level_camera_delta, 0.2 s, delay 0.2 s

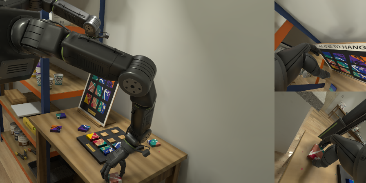R -22 590 715, 0 100 0, -89 0 -45, 45, tips 13 11 104, 20 69 105, 5 69 105, -8 34 50, -18 33 45. L -205 235 1244, 0 100 0, 2 0 -100, 65, tips 12 0 105, 20 -78 105, 5 -78 105, -8 -34 55, -18 -33 50. Base. Camera 607, 4 31 95, 99 -11 0

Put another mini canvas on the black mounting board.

R500446524500526500485t501515498i500493499m499492498r499501497l500501498 L500500500500500500499t500500500i500500500m500500500r500500499l500500500 B500500500
